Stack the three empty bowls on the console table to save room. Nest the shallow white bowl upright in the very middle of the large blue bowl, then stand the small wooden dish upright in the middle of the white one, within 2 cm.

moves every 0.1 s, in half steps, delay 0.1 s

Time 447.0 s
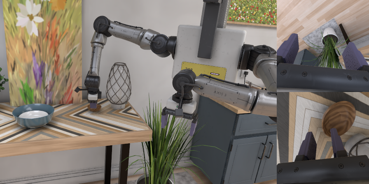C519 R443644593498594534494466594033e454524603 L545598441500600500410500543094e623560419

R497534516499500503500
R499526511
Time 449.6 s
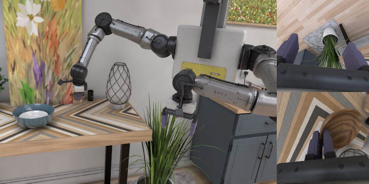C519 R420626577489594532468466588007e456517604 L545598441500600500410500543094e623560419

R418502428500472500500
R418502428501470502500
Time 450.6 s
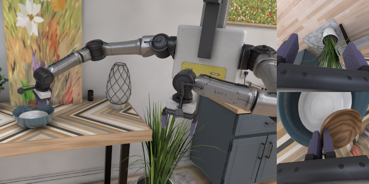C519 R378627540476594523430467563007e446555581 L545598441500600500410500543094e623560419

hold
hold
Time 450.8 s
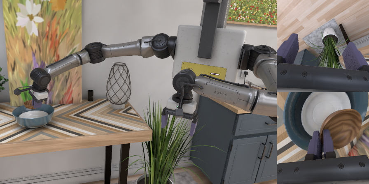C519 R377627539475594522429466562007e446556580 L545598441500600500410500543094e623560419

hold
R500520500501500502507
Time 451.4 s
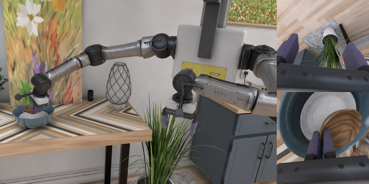C519 R377635540474594523429466561008e446559578 L545598441500600500410500543094e623560419

R499544503498500501500
R500536500491500492500
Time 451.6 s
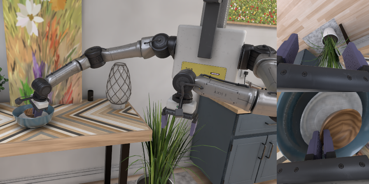C519 R376641540473594522429465562008e447562576 L545598441500600500410500543094e623560419

R500530500484500484500
R502524499481500481500
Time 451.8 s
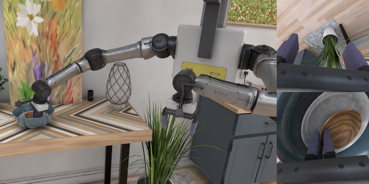C519 R377644540477596518428471563008e447565575 L545598441500600500410500543094e623560419

R503518497483500480510
R505512496489500487507
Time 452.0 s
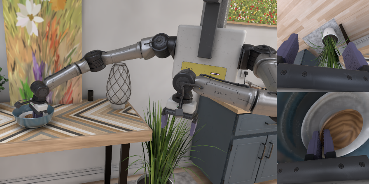C519 R377647540486598510426483565009e448567572 L545598441500600500410500543094e623560419

R504508499
hold
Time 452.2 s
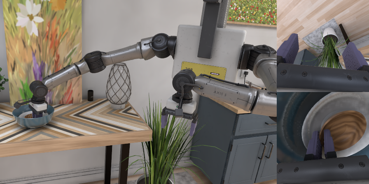C519 R377647540488599509426485565010e448568572 L545598441500600500410500543094e623560419

hold
hold
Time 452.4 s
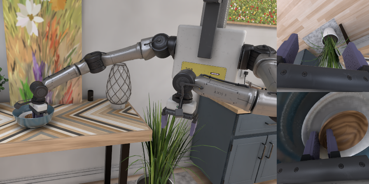C519 R377648540488599509426485565015e448568572 L545598441500600500410500543094e623560419

hold
hold
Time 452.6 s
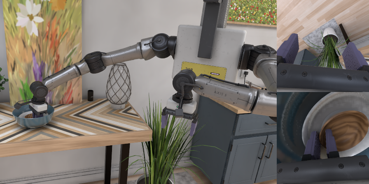C519 R377648540488599508426486565015e448568572 L545598441500600500410500543094e623560419

hold
R502480499
R501456497
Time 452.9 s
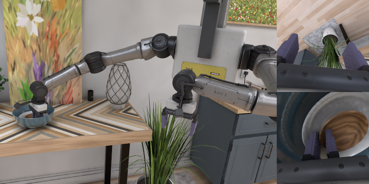C519 R377647540488599508426486565015e448567573 L545598441500600500410500543094e623560419

R498430501
R500412500499500498507
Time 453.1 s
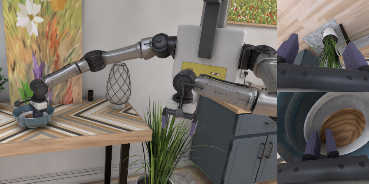C519 R377642539488599509426485565015e447563576 L545598441500600500410500543094e623560419

R509398501
R520396502500500500531
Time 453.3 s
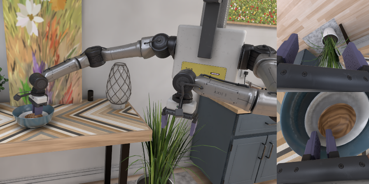C519 R378631539488599508426486565016e446556581 L545598441500600500410500543094e623560419

R546408506
R572424508499500498540
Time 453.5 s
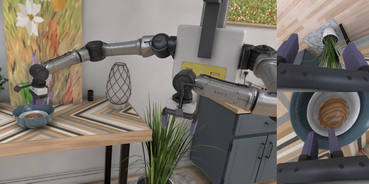C519 R380620540488599508426485565033e447548587 L545598441500600500410500543094e623560419

R588448512499500498533
R590466511499500498540
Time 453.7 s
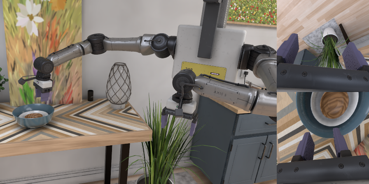C519 R387614541488599508426485565047e448542591 L545598441500600500410500543094e623560419

R579478510501500497538
R561484508
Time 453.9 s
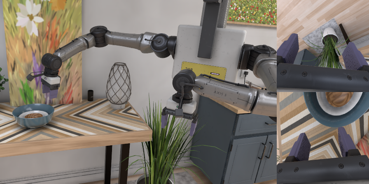C519 R396610542488599508426485565065e450533596 L545598441500600500410500543094e623560419

R535492505e509482516
hold
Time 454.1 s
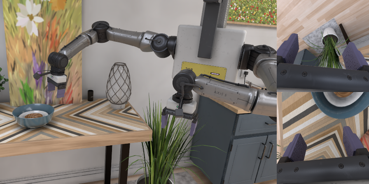C519 R403608543488599509425485565083e451528599 L545598441500600500410500543094e623560419

hold
hold
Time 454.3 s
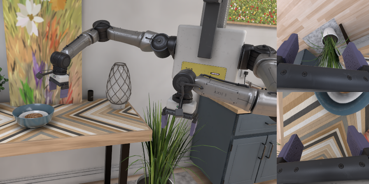C519 R405608543488599509426485565094e452527600 L545598441500600500410500543094e623560419

hold
hold
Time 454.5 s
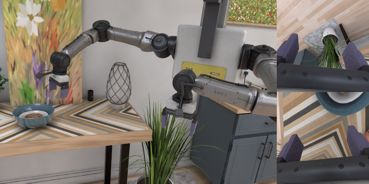C519 R405608543489599509425486565094e452528600 L545598441500600500410500543094e623560419

hold
hold
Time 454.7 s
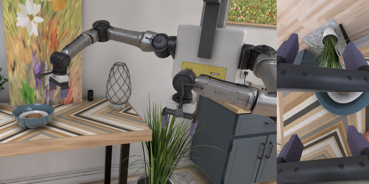C519 R405608543489599509425486565094e452528600 L545598441500600500410500543094e623560419

hold
hold
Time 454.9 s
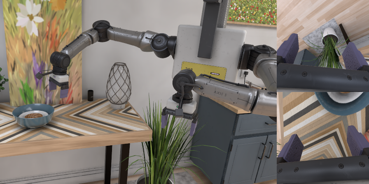C519 R405608543489599509425486565094e452528600 L545598441500600500410500543094e623560419

hold
hold
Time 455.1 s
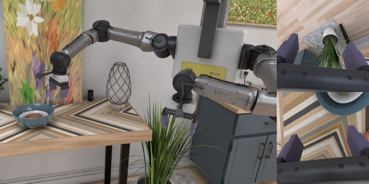C519 R405608543489599509425486565094e452528600 L545598441500600500410500543094e623560419

done
